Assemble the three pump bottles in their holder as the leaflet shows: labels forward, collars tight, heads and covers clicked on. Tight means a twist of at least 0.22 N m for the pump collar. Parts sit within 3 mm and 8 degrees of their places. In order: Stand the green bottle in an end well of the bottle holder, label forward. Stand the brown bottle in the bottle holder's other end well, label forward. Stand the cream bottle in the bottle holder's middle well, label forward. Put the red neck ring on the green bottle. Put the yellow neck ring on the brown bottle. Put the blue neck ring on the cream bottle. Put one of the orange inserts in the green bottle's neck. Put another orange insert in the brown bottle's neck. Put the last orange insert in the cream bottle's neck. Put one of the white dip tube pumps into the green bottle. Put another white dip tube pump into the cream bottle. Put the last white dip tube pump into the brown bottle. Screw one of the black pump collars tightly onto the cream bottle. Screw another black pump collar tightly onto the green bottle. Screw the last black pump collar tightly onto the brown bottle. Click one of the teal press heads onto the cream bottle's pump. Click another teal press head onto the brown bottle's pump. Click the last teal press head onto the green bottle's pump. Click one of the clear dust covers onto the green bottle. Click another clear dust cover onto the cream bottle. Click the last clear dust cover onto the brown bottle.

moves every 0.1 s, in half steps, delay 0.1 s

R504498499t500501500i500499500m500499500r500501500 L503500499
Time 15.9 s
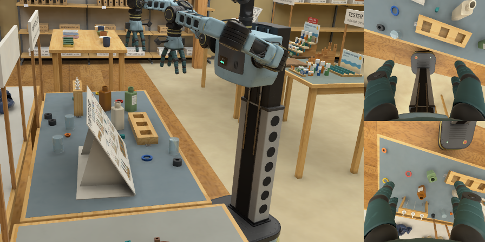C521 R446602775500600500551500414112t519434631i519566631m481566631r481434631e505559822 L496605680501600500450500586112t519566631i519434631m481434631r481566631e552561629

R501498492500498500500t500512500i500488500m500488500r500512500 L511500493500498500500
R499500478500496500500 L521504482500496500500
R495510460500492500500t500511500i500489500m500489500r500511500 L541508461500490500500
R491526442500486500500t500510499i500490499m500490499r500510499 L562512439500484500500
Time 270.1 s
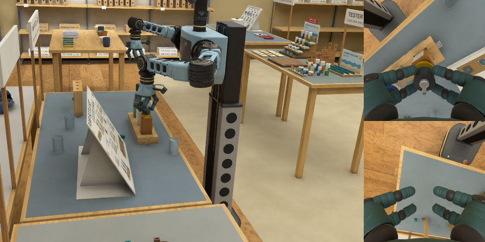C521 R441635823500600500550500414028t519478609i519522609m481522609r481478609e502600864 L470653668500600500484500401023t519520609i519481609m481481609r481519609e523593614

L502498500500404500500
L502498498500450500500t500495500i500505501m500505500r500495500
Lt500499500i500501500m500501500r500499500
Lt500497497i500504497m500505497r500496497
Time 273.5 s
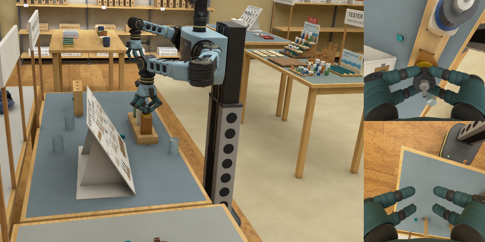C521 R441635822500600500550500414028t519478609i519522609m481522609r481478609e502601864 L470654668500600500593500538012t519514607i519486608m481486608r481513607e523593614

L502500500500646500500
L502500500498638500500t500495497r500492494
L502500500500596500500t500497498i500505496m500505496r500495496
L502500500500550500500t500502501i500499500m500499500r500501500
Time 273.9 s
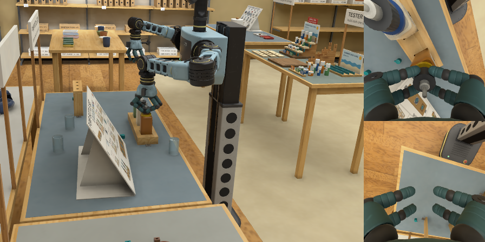C521 R441635823500600500550500414028t519478609i519522609m481522609r481478609e502600864 L470654668500600500590500456012t519514607i519486607m481486608r481513607e523592614

Lt500505501i500495501m500495501r500506501
Lt500506502i500494502m500494502r500506502
Lm500494502r500506502
L502498500500492500500i500496501r500503501
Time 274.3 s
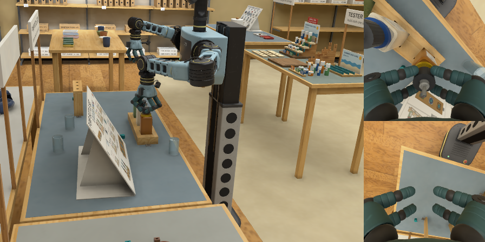C521 R441635822500600500550500414028t519478609i519522609m481522609r481478609e502600864 L470654668500600500583500444021t519519609i519482609m481482609r481518609e523593614

L502498500500452500500i500498500m500498500r500501500
L502500500500406500500t500499500i500500499m500500499
L502500498500372502500i500501500e498498500
L502500498500360502500m500501500
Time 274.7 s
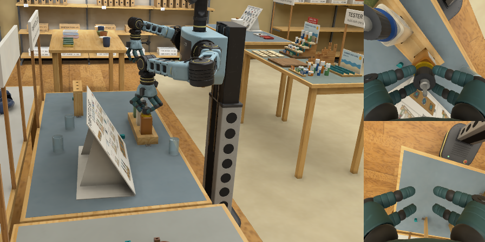C521 R441635823500600500550500414028t519478609i519522609m481522609r481478609e502600864 L470654668500600500597500475024t519520609i519479609m481480609r481520609e523593614

L502498498500356502500
L502498500502356500500
L502500500502354500500
L502500500502354502500e500496498
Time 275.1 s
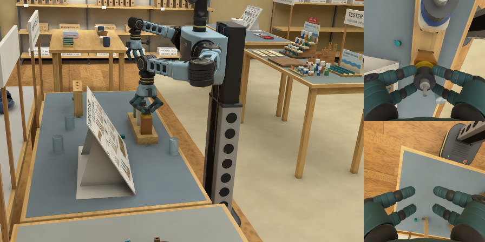C521 R441635823500600500550500414028t519478609i519522609m481522609r481478609e502600864 L470654668500600500582500557023t519519609i519480609m481480609r481520609e523593614

L502500500500354502500
L502498500500356502500
L502498500500356500500
L502500500502356500500
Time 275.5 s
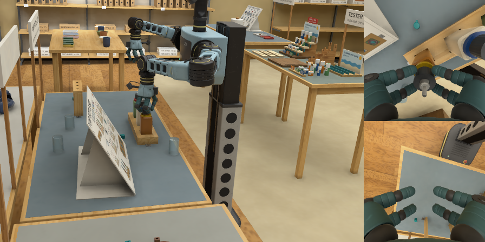C521 R441635823500600500550500414028t519478609i519522609m481522609r481478609e502600864 L470654668500600500508500600023t519519609i519480609m481480609r481520609e523593614

L502500500502354500500
L502500498500354502500e500496498
L502500500500356500500
L502500500500356500500
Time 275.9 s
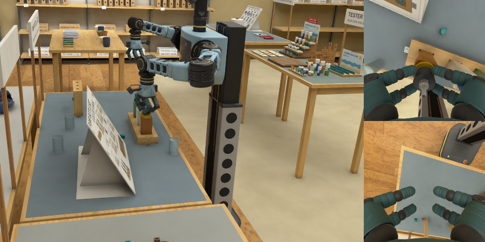C521 R441635822500600500550500414028t519478609i519522609m481522609r481478609e502600864 L470654668500600500429500570023t519519609i519480609m481480609r481520609e523593614

L502500500500356500500
L502498500500354500500
L502498500500354502500
L502498500500356502500e500498498
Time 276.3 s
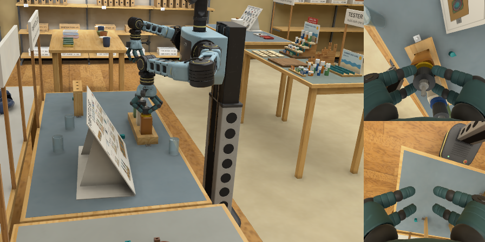C521 R441635823500600500550500414028t519478609i519522609m481522609r481478609e502600864 L470654668500600500400500491023t519519609i519480609m481480609r481520609e523593614

L502500500502356500500
L502500500502356500500
L502500500502354500500
L502500498500354500500
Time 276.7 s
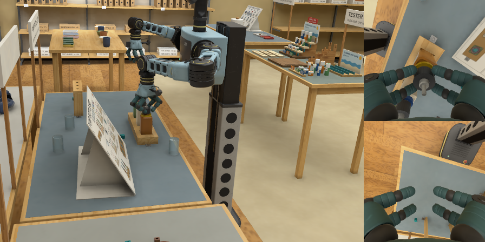C521 R441635823500600500550500414028t519478609i519522609m481522609r481478609e502600864 L470654668500600500443500418023t519519609i519480609m481480609r481520609e523594614

L502500498500354500500e500498498
L502500500502364500500t500495500i500505500m500505500r500495500
L502498500502404500500
L502498500500450500500t500495500i500505500m500505500r500495500
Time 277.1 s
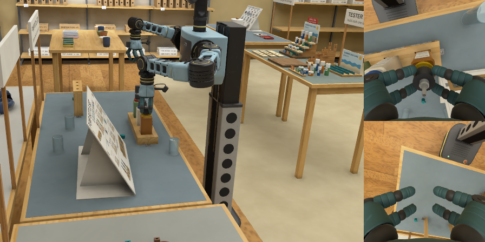C521 R441635823500600500550500414028t519478609i519522609m481522609r481478609e502600864 L470654668500600500523500403019t519517609i519482609m481482609r481518609e523594614

Lt500500499i500505500m500501500r500495500
L502500500t500499499i500501499m500501499r500499499
Lt500496497i500505496m500506496r500496497
Lt500493496i500508494m500510494r500492494
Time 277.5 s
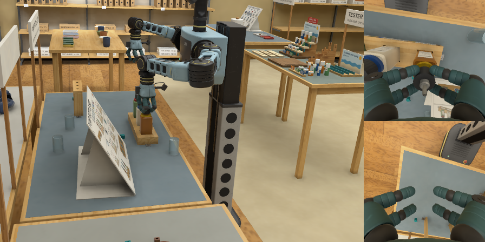C521 R441635823500600500550500414028t519478609i519522609m481522609r481478609e502600864 L470654668500600500536500407015t519516609i519485610m481484610r481515609e523594614

Lt500492495i500511492m500512492r500489492
Lr500490493
Li500509494r500491494
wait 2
L502498500500548500500
L502498500500596500500
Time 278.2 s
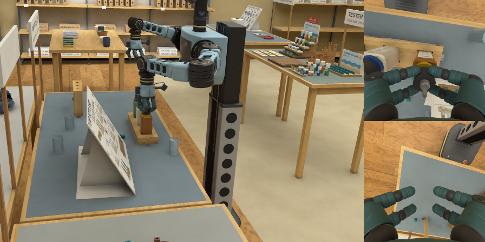C521 R441635823500600500550500414028t519478609i519522609m481522609r481478609e502600864 L470654668500600500534500406011t519514608i519486608m481486608r481514608e523594614

L502500500500632500500
L502500500500642500500e500494498
L502500500500644500500
L502500498498644500500
